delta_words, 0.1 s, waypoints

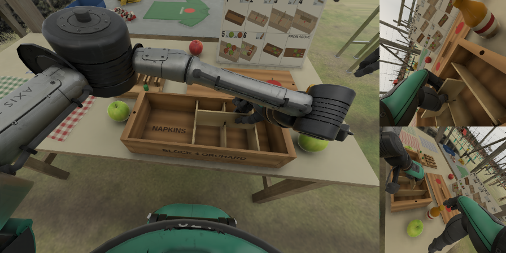R 401 195 222, 0 100 1, -62 -1 78, 96, tips 15 -12 123, 21 106 124, 4 106 125, -13 107 122, -28 104 102. L 139 341 254, -40 91 12, -18 5 -98, 0, tips 15 -39 123, 24 -52 125, 6 -52 125, -10 -43 56, -22 -42 51. Base. Head 3 49. Camera 450, -1 83 55, 100 1 0

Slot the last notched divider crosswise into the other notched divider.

R right 0 L down 10 tipaway 0t508452465i493526485m497529478r500501501l501501501 E502500
